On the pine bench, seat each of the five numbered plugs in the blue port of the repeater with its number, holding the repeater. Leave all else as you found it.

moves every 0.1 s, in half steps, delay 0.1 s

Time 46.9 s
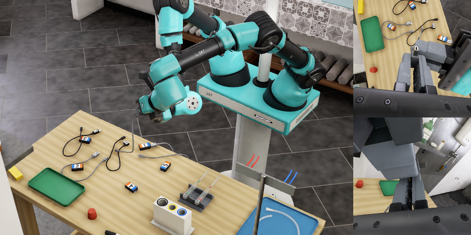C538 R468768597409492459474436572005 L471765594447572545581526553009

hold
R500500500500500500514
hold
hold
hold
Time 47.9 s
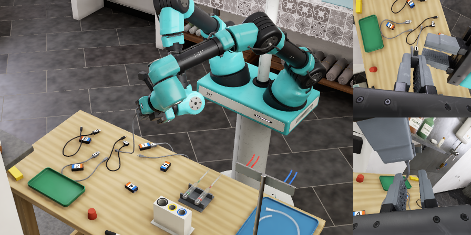C538 R472774603409497459471435570022 L472767592454577545585524547009

R538588529528502448500 L512566466471532460500
R542604524535502430529 L512568463470532457500
R543606520534500422500 L510554472475524464500
R543604515528500419500 L508532481482514478500
R542600509521500419500 L504512493
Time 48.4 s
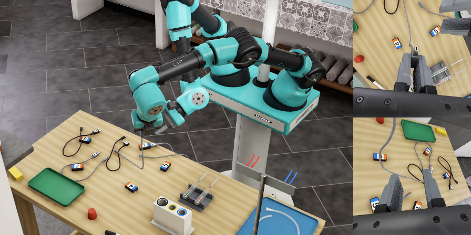C538 R483801609427559467433448554044 L475781585489594532597503523009

R543604505515500416500
R541608503508500415500
R534596500502500429500 L500502500501500498500
R520572498499500455500
R510544500498500477500
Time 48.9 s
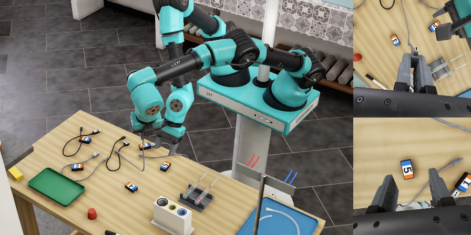C538 R492826609478593471414496552051 L475782585491594532597502522009

R504522501 L500498500
R500504500500500497500
hold
hold
hold
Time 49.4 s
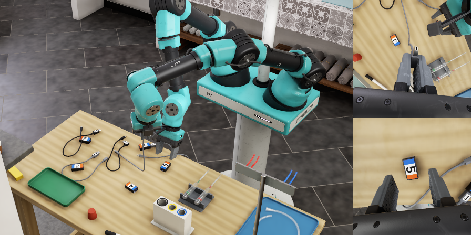C538 R492829609483594471415500552051 L475782585491594532597502522009

hold
R501512498500498500489
R504524498
R503538497500498500500
R503544497500496500500
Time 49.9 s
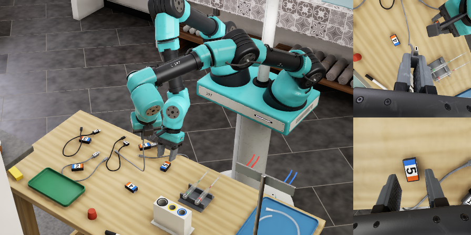C538 R493833609483594470414500551040 L475782585491594532597502522009

R501538496
R501526496
R498518499
R500512500500500500491
hold
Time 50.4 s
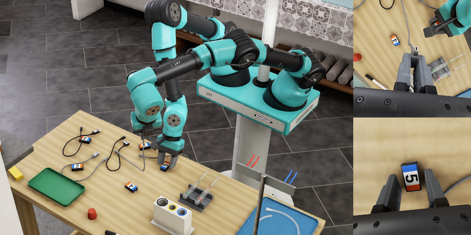C538 R493840608483594470413500550040 L475782585491594532597502522009

hold
R498500499
R498500499500500500469
R500500500
hold
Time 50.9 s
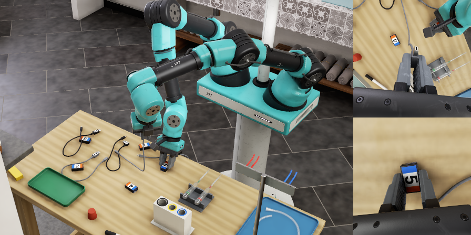C538 R493840608483594470413500550024 L475782585491594532597502522009

hold
R500498500 L501498498497500500500
R500488500 L515490492488506498500
R500472500500500503500 L533480486478512495500
R498452499501494514500 L550470477467520493500
R495434496504486527500 L560464472460526492500
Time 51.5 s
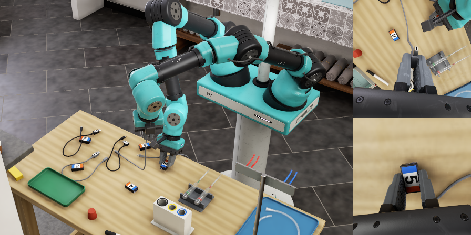C538 R493836608481594470413498549024 L480779582495598521599502516009

R494408492508476550500 L549468478467522493500
R492390488511468574500 L532478490478516495500
R490382484513466584500 L515490497
R491382482517470587500 L504496498
R492384478518474588500 L500500500500500500500
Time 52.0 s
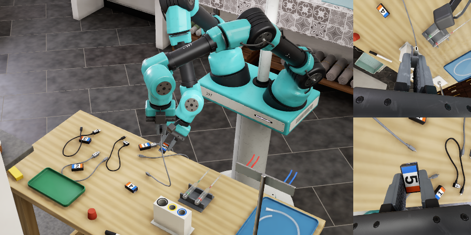C538 R491812605444577469417451527024 L489773578500600500600500501009

R495382475517478589500
R496382471516486591500
R498386467514492590500 L500502500
R501412464511498571500
R501442467506502546500
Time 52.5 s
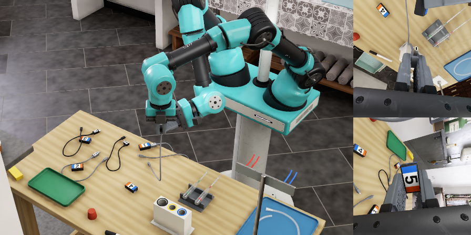C538 R489778598407514465485401502024 L489773578500600500600500501009

R502474478504502524500
R502492491501500508500
hold
hold
hold
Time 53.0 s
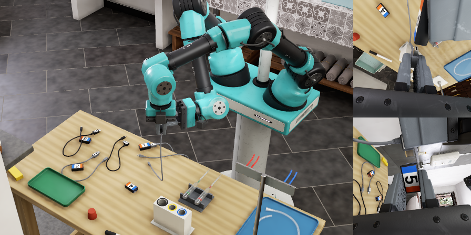C538 R490773594406500466500400500024 L489773578500600500600500501009

hold
L502500501
L503498505
L503498505499500502500
L502498507
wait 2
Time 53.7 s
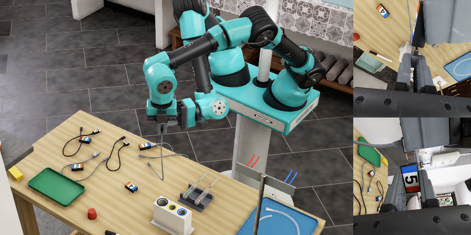C538 R490773594406500466500400500024 L490773580499600500600501500009

hold
L500502500500502500500
L497502500503502500500
L499502502503502500500
L499500504503504500500
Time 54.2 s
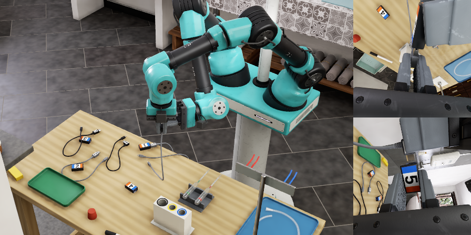C538 R490773594406500466500400500024 L489773580499600501600501499009

L499500504
L499500504
L501498506
L501496506
R498500499 L502500504
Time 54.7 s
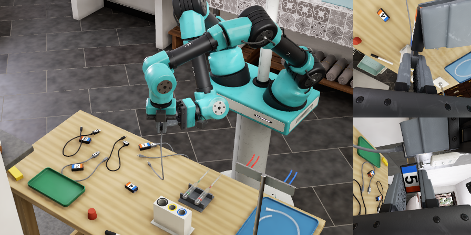C538 R490772594406500466500400500024 L489773581499600501600501498009

R498500499 L503502503
L502504504
L499504502
L496502502
L496498502
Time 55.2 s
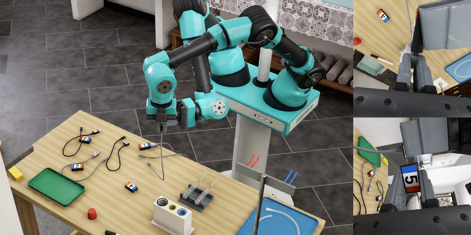C538 R490773594406501466499400500024 L489773581499600502600501498009

L499498504
L502500507
L502500510
L501500511
L500500516
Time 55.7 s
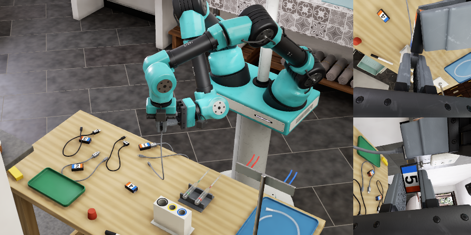C538 R490773595406500466500400500024 L489773582499600501600501498009

L501500521
L501500524
L501500521
L500502518
L498502514
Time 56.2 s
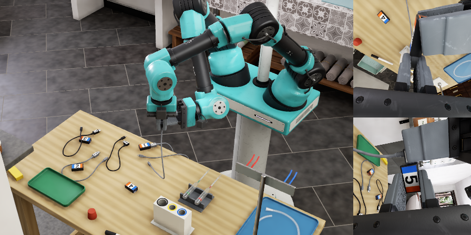C538 R490773596406500467500400500024 L490773584499600500600501499009

L499502507
L498500499
L499500494
L500502490
L501502493
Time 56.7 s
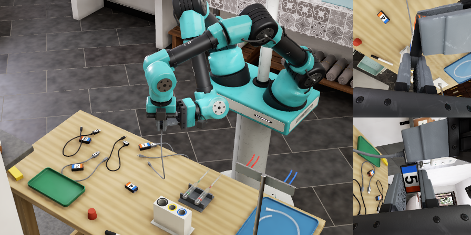C538 R490773594406500466500400500024 L489773583499600502600501498009

L499500494
hold
hold
L502500501498500499510
L500500503498500499514
L500500503
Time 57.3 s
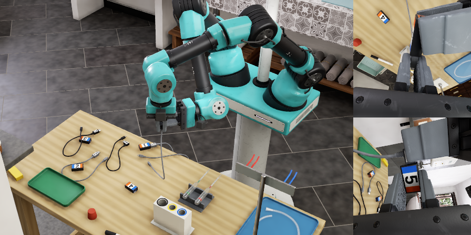C538 R490772594406500466500400500024 L489773583500600501600500498019

L500498500
L500480500
R499502504 L499462502500500503500
R489508522503500497500 L489452507504506508500
R480520546503500490500 L474460512509514518500
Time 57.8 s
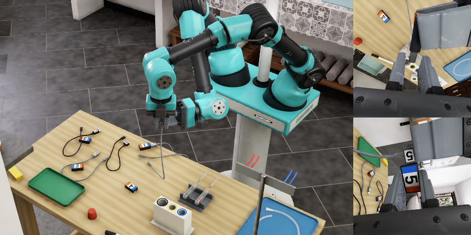C538 R490773595406500466500400500024 L489769583499600501600501498023

R472542571507500470500 L446490528513524537500
R472562584511504449500 L423522540516532552522
R482576578509510432500 L413544545512528554500
R494586563504516423500 L413558542506520552500
R507588545500524422500 L417566540503514544500
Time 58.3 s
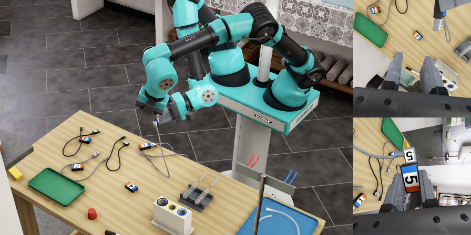C538 R484788614414541471458409495024 L471770592463591517589540477040

R513588531496532424500 L424568538500508534500
R516590521489540426500 L440558531501504521500
R518590513484544432500 L461540522500502510500
R520594498478548435500 L481522510499500504500
R516596484473550441500
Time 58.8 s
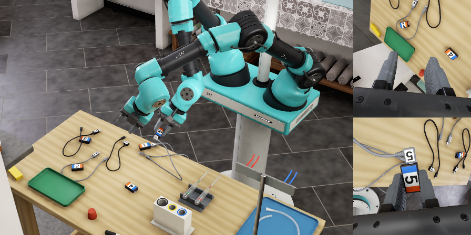C538 R487811620448584486415451521024 L456784600446581520577558473045

R504598470468546450500
R496590461467538462500
R496558473478522479500
R499518492492506494500 L500500500
hold
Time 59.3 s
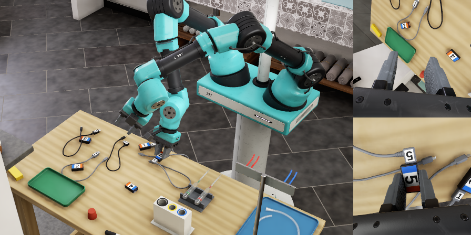C538 R488834614478595476420497559024 L456785601445581520576559473045

hold
hold
hold
hold
hold
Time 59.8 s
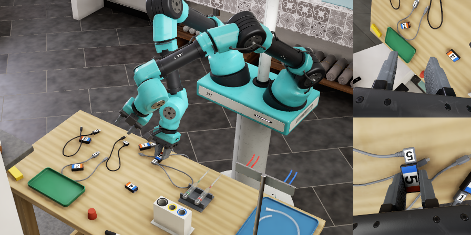C538 R488834613479595476419497559024 L456785601445581520576559473045

R485504480496500499500
R472508461491500498500
R470514457
R474518460497496500500
R480518471
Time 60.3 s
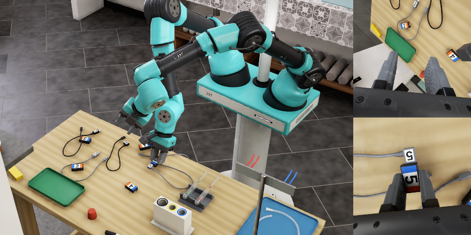C538 R483836606480594472419500559024 L456785601445581520576559473045

R487518481500496500500
R498512496
R506508508
R513504516
R515502520
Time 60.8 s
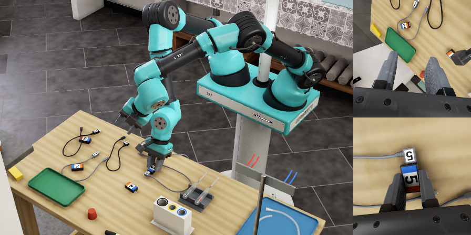C538 R482840604480594471418500557024 L456785601445581520576559473045

R516500521
R514502517
R508500509
R503500503500500500517
hold
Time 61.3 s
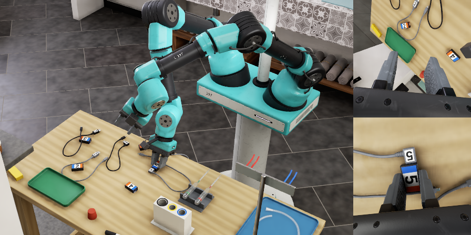C538 R485840608480594471418500557024 L456785601445581520576559473045

hold
hold
hold
hold
R500478503
R502454507500502500500
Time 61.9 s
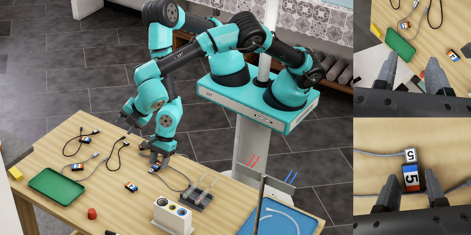C538 R485840608480594472418500557041 L456785601445581520576559473045

R492446516498516496500
R478452526496534492500
R462456539495558488500
R452464548493576484500
R449472552493586481500
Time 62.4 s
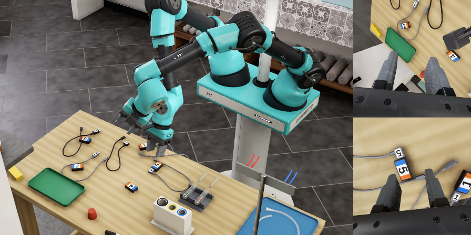C538 R481827614479594474434506575041 L456785601445581520576559473045

R452478546491586482500
R454484543491588482500
R458490541491586482500
R460492539492588485500
R462496536492586485500
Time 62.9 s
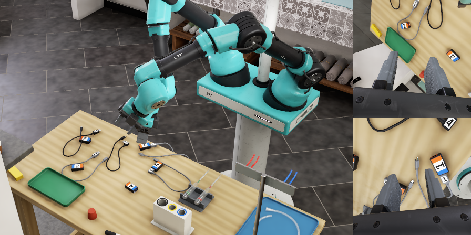C538 R467821627479596484520520596041 L456785601445581520576559473045

R465498533493588484500
R470498530494586485500
R471502528493588486500
R474504528493588486500
R477506525495588488500
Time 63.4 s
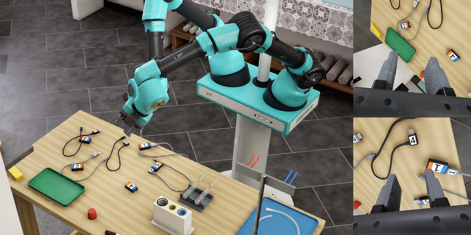C538 R458821636483598493586518547041 L456785601445581520576559473045

R481508520496588486500
R483514517496588486500
R484518516497588487500
R490522512500586487500
R494528511499584486500
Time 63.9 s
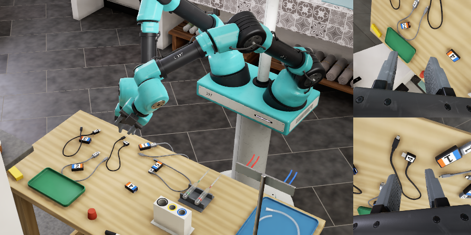C538 R454824641492600498597507475041 L456785601445581520576559473045

R498532506500566490500
R500530503501544493500
R501520498500522497500
hold
hold
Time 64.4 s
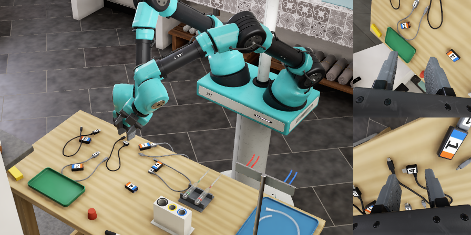C538 R453832642500600500570500429041 L456785601445581520576559473045

hold
R492506491500500500482
R483516480
R478530474
R476538472500502500500
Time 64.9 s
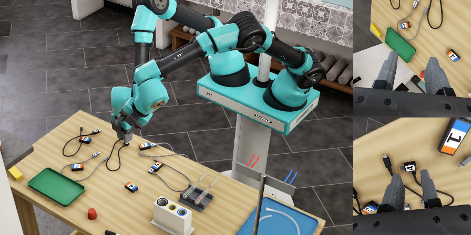C538 R451834639500600500571500429024 L456785601445581520576559473045

R483538480
R491530490
R497518495
R500512500500500500491
R502506501
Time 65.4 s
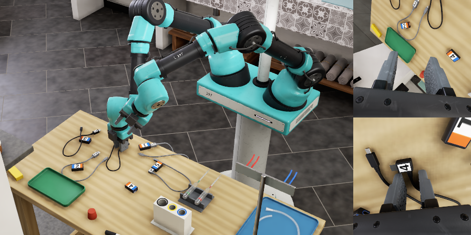C538 R447842636500600500570500428021 L456785601445581520576559473045

R500502500
hold
R500500500500500500486
R500500500
hold
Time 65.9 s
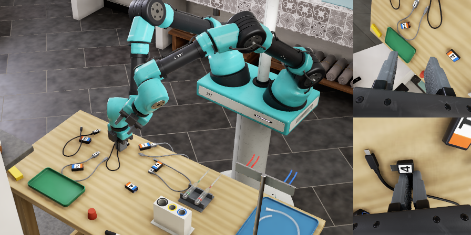C538 R447842636500600500570500428006 L456785601445581520576559473045

hold
R500498500
R500488500
R500472500
R501454498
R501434498501504498500 L503498500
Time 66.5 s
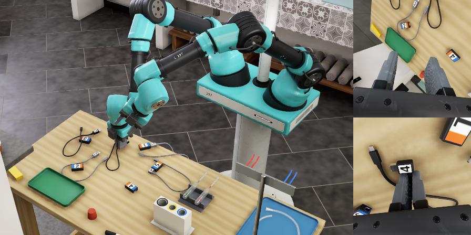C538 R448836636500600500570500429006 L456785601445581520576559473045

R501408493503516497500 L520484498
R503388487505526494500 L542468496
R507376480507538488500 L569452492
R510380472508552481500 L579444495
R515386463510566469500 L560448524
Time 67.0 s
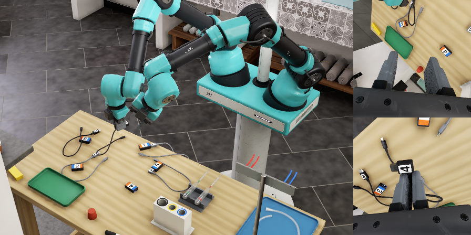C538 R448810632507600503551499414006 L467777599445581520576559473045

R519402456510572459500 L526466553
R522420448507572448500 L495490556
R523442444503568440500 L478510536
R524466440499560429500 L479516519
R528482438493548427500
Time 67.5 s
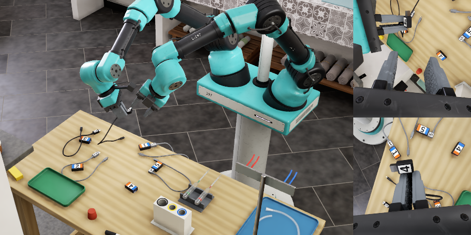C538 R454788619549587491488496401006 L470773610445581520576558473045

R525496448491532438500 L500500500
R519500461491520454500
R511502481494508476500
R502502494496504492500
hold
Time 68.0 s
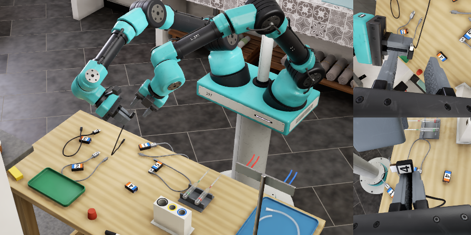C538 R459786609576559472466500406006 L469773610445581520576559473045

hold
hold
hold
hold
R501502498
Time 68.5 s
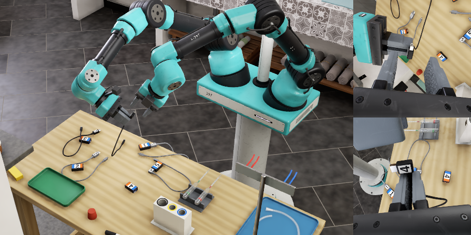C538 R459787609576559472466500406006 L469773610445581520576559473045

hold
hold
hold
hold
L498500499500500500480
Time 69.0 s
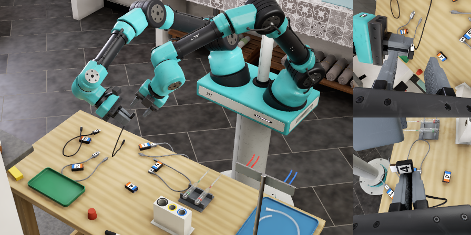C538 R459787609576559472466500406006 L469773610445581520576559473045

L494506492502502501500
L486512486503502500500
L476524485504504498500
L469532490504504498497
L474532494
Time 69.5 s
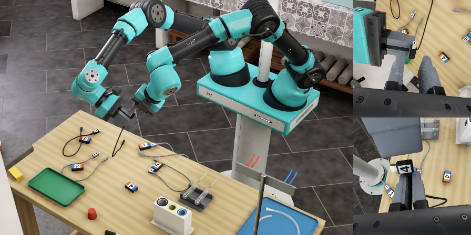C538 R459787609576559472466500406006 L465777607446581523576559472022

L482522500501502498500
L489516504
L493510505500500500500
L496504502
hold
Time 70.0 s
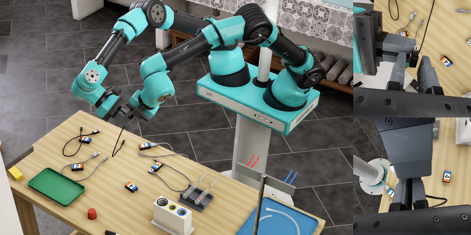C538 R459787609576559472466500406006 L461782607447581524576558472022

L500500500
L500500500500500500494
L500500500
hold
hold
L500500500500500500484
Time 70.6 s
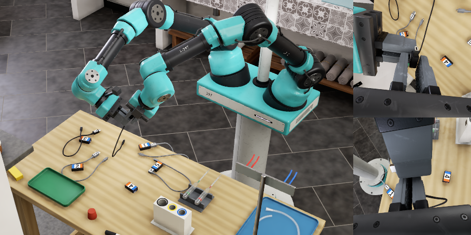C538 R459787609576559472466500406006 L461782607447581524576558472016

hold
hold
hold
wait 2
R500500500500500500513
hold
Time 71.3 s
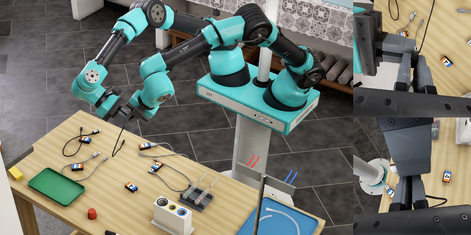C538 R459787609576559472466500406006 L461782607447581524576558472009

hold
hold
R491498505500500500503
R473496511
R460502508502502501500 L509500505507492498500
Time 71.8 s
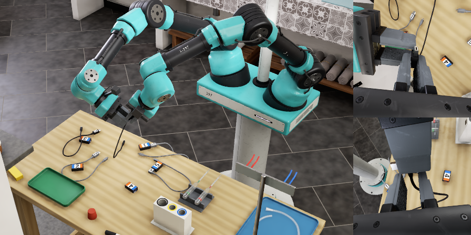C538 R457786610576559472466500406022 L461782607447581524576558472009

R454516496505508504500 L525502510521478494500
R465542473509516510500 L544504516536462488500
R483576445513526516500 L560506524550448484500
R506596424513530519529 L571506528556440479500
R517602420512530520500 L572506529559438476500
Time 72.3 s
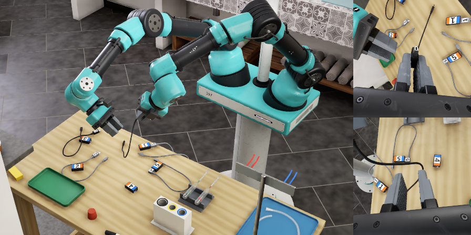C538 R450801600564569466450504413022 L474783612446578531584549524009

R524600424509526520500 L559504526551446480500
R527604426506526518500 L547502518540460484500
R523590444504520514500 L527502512525476489500
R517570464502512510500
R508546481501506506500 L502502501
